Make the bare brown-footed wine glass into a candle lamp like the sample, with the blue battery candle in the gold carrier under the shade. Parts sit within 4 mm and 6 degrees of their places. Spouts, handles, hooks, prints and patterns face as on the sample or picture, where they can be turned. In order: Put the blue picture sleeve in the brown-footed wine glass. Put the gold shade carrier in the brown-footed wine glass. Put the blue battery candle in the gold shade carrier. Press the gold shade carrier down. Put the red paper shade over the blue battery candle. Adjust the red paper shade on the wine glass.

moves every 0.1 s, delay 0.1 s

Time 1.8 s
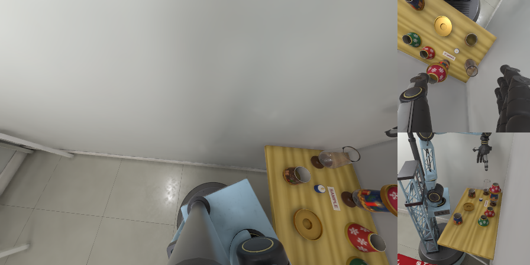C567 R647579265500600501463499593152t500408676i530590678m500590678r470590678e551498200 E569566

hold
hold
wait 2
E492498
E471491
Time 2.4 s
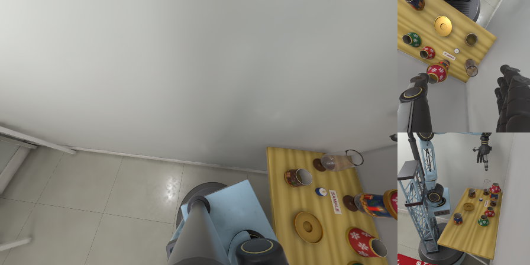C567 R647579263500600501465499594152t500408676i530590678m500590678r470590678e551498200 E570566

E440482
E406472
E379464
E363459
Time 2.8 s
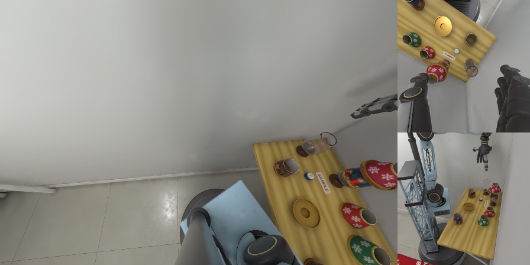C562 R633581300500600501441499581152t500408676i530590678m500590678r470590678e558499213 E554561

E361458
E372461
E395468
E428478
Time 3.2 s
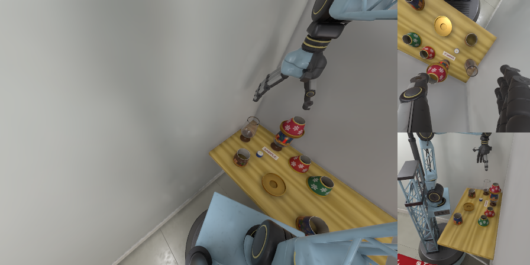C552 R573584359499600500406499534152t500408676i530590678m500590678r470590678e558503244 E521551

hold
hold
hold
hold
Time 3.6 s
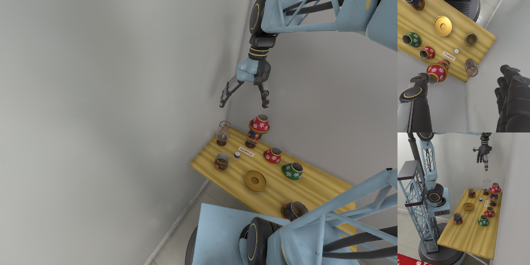C549 R548586369499600500401499516152t500408676i530590678m500590678r470590678e554504254 E510548

hold
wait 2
B498500497
B493500489
B485500476
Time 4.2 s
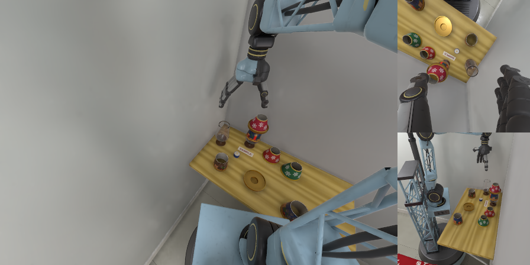C549 R547586369499600500401499516152t500408676i530590678m500590678r470590678e554504254 E510548

R501499499 B478501464
B471501453
B465502445
R501500499 B460502438
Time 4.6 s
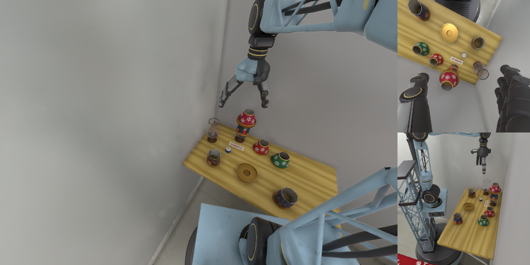C549 R547586369499600500401499516152t500408676i530590678m500590678r470590678e554504256 E510548

B457503433
B456503430
B456503430
B457503433
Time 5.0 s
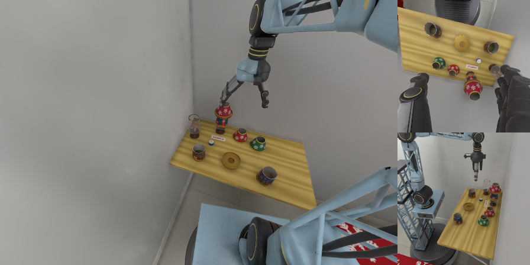C549 R548586369499600500401499516152t500408676i530590678m500590678r470590678e554504257 E510548

B459503436
B462502442
B467502451
R499500500 B474501459
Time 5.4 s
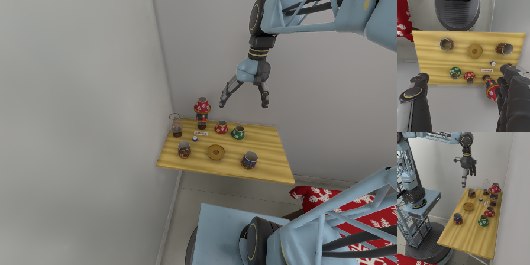C549 R548586369499600500401499516152t500408676i530590678m500590678r470590678e554504256 E510548

B482501471
R499500501 B489501483
R498500501 B496500493
hold
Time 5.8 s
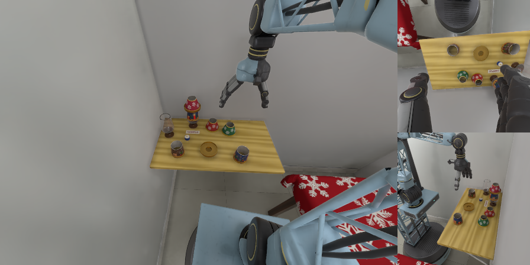C549 R547585369499600500401499516152t500408676i530590678m500590678r470590678e554504254 E510548

hold
hold
hold
hold
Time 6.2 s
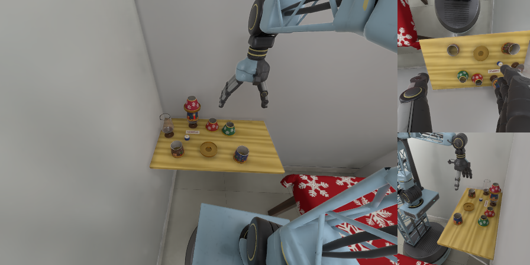C549 R547586369499600500401499516152t500408676i530590678m500590678r470590678e554504254 E510548

R502506499500504500500t500502500i500498500m500498500r500498500
R503513498501509500500t500506500i500494500m500494500r500494500
R506522496501516500500t500509500i500491500m500491500r500491500
R508530494502523499500t500510500i500490500m500490500r500490500
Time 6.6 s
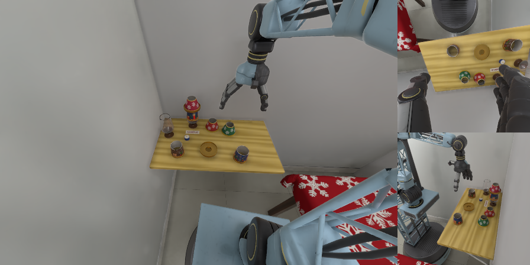C549 R548590369499600501403499526150t500412676i530585679m500585679r470585679e554504254 E510548

R509537494502527499500t500510499i500490499m500490499r500490499
R509540493502529499500t500508499i500490499m500490499r500490499
R510542493502530498500t500507500i500490500m500490500r500490500
R510542493502530498500t500506500i500490500m500490500r500490500
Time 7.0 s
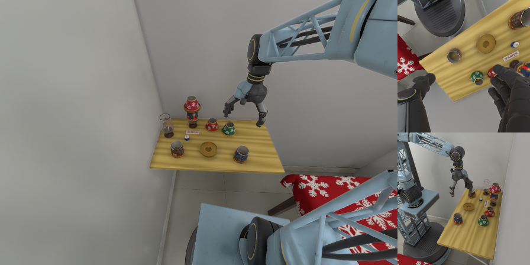C549 R552606366502600503422500563125t500424676i530572678m500572678r470572678e554504253 E510548

R510542493502530498500t500507500i500490500m500490500r500490500
R510541493502530498500t500508499i500489500m500489500r500489500
R510541493501530498500t500508499i500495500m500495500r500495500
R510541494501531498500t500509500i500495500m500495500r500495500
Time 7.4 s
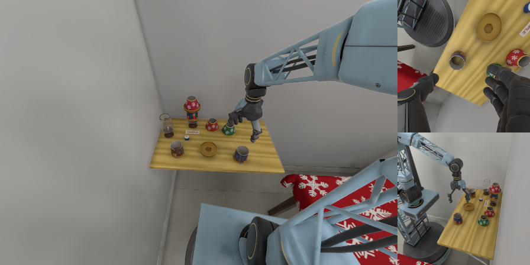C549 R557625363506600503459500591104t500432676i530559678m500559678r470559678e555504257 E510548

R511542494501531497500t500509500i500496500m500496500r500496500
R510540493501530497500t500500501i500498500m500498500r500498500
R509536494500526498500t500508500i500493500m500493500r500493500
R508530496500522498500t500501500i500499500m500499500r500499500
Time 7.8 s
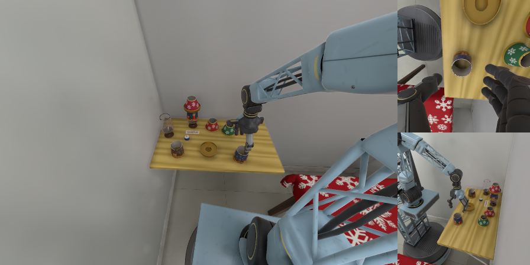C549 R562643361511599499504500600095t500438676i530556678m500556678r470556678e559505266 E510548

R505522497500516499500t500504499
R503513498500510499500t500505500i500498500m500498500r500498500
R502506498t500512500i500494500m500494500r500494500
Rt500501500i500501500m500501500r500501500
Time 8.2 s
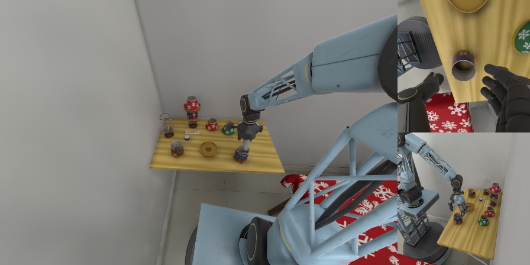C549 R564652360512599496526501597086t500443676i530553678m500553678r470553678e561507275 E510548

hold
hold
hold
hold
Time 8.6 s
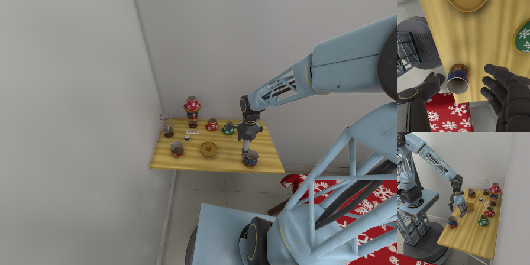C549 R564652359512599496526500597087t500444676i530554678m500554678r470554678e561507275 E510548

hold
hold
R504500497t500501500i500499500m500499500r500499500
R510500493500499500500t500504500i500498500m500498500r500498500
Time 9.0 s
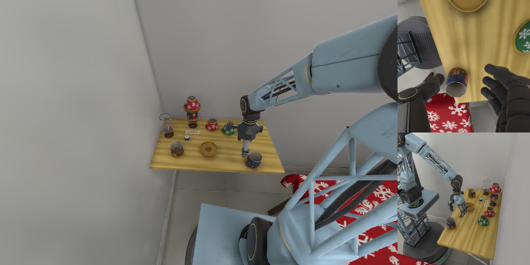C549 R564652359512599496525500597087t500444676i530554678m500554678r470554678e561507275 E510548

R519501488501497500500t500501500
R525501484501496500500t500503500i500498500m500498500r500498500
R526501483500496500500t500499500i500499500m500499500r500499500
R524501484500496500500
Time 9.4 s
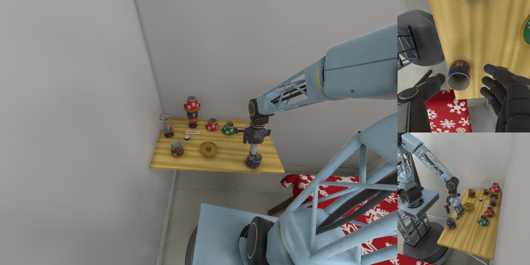C549 R573652354512599498521500598083t500446676i530553678m500553678r470553678e561506270 E510548

R518501488t500499500
R512500492500499500500
R506500497
R502500499
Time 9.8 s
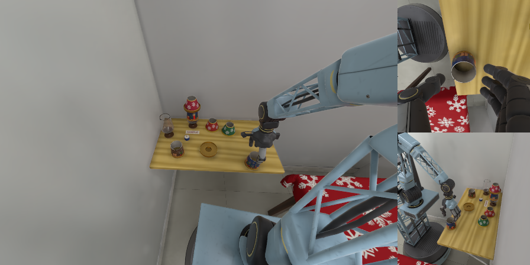C549 R580652349512599499518499598084t500445676i530552678m500552678r470552678e561505266 E510548

hold
hold
R501505500
R501511500
R501517501
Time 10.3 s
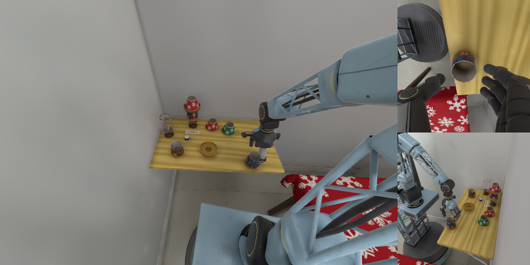C549 R581653349512599498518500598084t500445676i530552678m500552678r470552678e561505267 E510548

R500520500
R500521500
R500518500t500501500i500499500m500499500r500499500
R500514500500499500500t500503500i500498500m500498500r500498500
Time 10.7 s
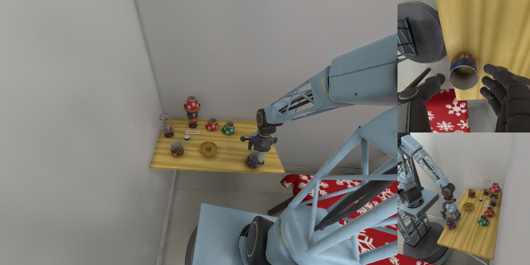C549 R581662349512599498518500598084t500445676i530552678m500552678r470552678e564507273 E510548

R500510500t500501500
R500505500t500504500i500496500m500496500r500496500
R500501500t500507500i500493500m500493500r500493500
Rt500510500i500490500m500490500r500490500
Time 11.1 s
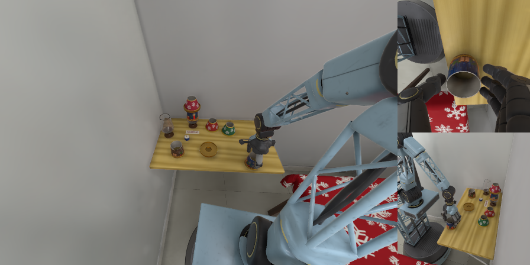C549 R581666349512599498517500599080t500447676i530550678m500550678r470550678e566508278 E510548

R500500500t500512500i500489500m500489500r500489500
Rt500499500i500488500m500501500r500488500
Ri500488500r500488500
Rt500502500i500501500m500499500r500501500
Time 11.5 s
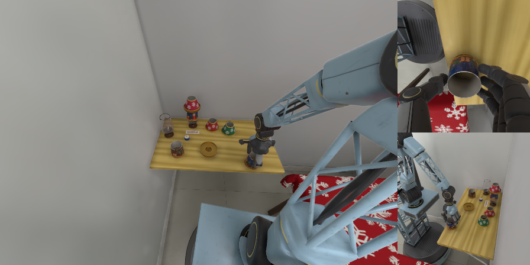C549 R581666349512599498517500599071t500452676i530538678m500547678r470538678e566508278 E510548

R500499500t500506500m500498500r500503500
R500493500500497500500
R499486500500492500500i500500499
R493478502500484500500t500504499m500497499
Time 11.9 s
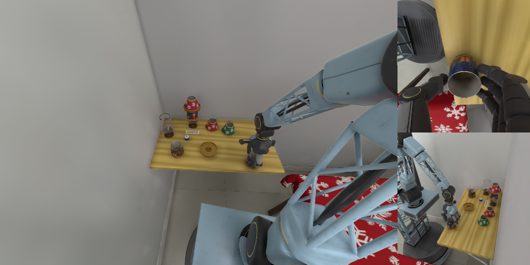C549 R581665349512599498515500599072t500453676i530539678m500548678r470537678e565507276 E510548

R485474506500478500500i500498500
R473476512500475500500t500503499m500496499
R463480516499473500500
R459483519499472500500
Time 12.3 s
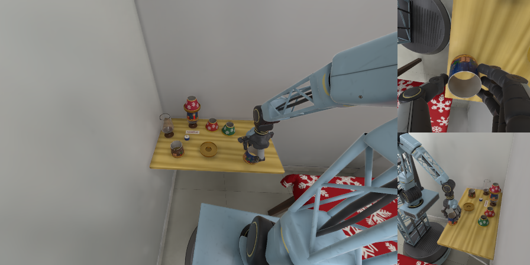C549 R574655352512599503485499599071t500454676i530539678m500548678r470538678e561506268 E510548

R458483518500472500500
R458483518500472501500
R458483518500472501500
R459484519500472501500
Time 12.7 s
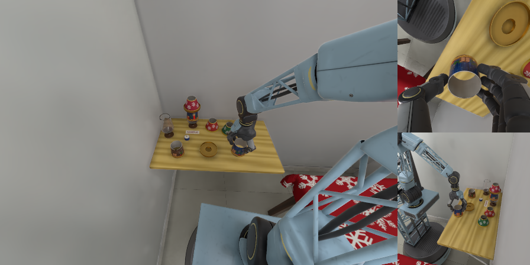C549 R555647360510599507445500583071t500454676i530538678m500547678r470538678e558505266 E510548

R458484518500472501500
R457483518500472501500
R458483518500472500500
R458483519500472500500
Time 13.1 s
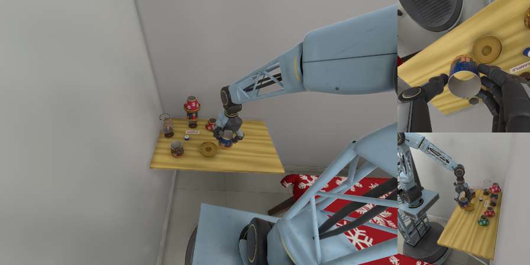C549 R536640368506599510415500552070t500454676i530538678m500547678r470538678e557506268 E510548

R459484519500472501500
R459483519500472501500e504503517
R459483519500472501500
R459483519500473501500
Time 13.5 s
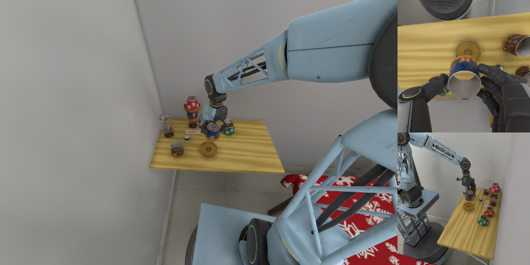C549 R517632376502599512401500511070t500454676i530538678m500547678r470538678e557507275 E510548

R458484518500473501500
R458484518500472500500
R458483519500472500500
R458483519500472501500
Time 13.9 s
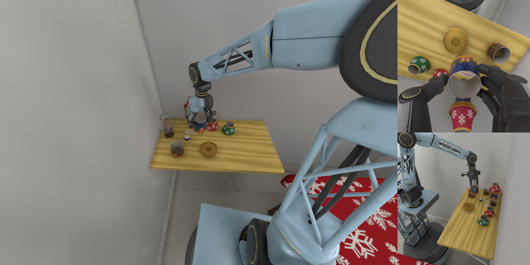C549 R499625383497599511405500469070t500454676i530538678m500547678r470538678e557510286 E510548

R458483519500472501500
R459484519500472501500
R458484519500472501500
R457483519501472501500
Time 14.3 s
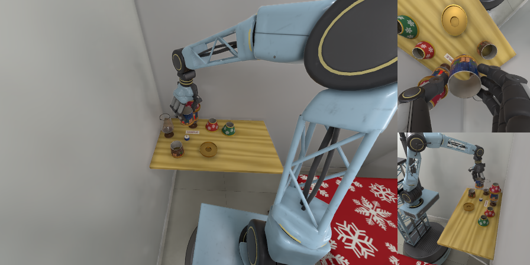C549 R480617391492599508427500432070t500454676i530538678m500547678r470538678e557515301 E510548

R457483519501473500500
R458484519500473500500
R459484518500473501500
R463486517500476501500
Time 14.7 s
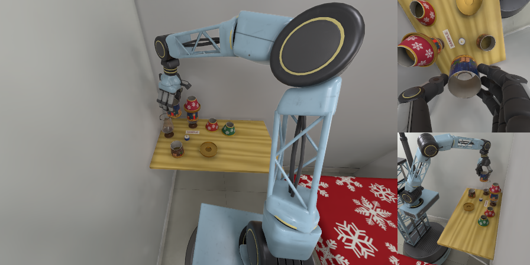C549 R461609399490599504462500408070t500454676i530538678m500547678r470538678e552525318 E510548

R468488513500479500500
R477492510501485500500
R485494506501491501500
R494496502
